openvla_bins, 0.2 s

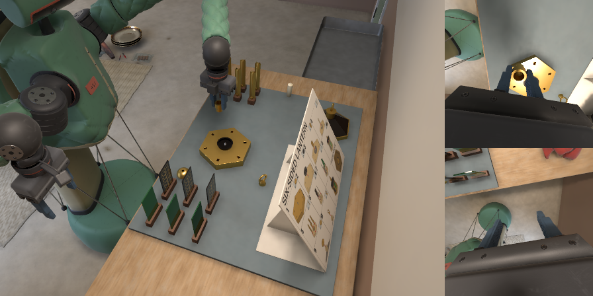R -370 116 773, 4 66 75, -29 72 -62, 72. L -12 -151 1165, 3 66 75, 87 35 -34, 28. Base. Camera 918, -3 -66 -75

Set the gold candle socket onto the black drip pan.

128 128 128 128 128 128 168 135 151 101 127 120 117 0 128 128 128
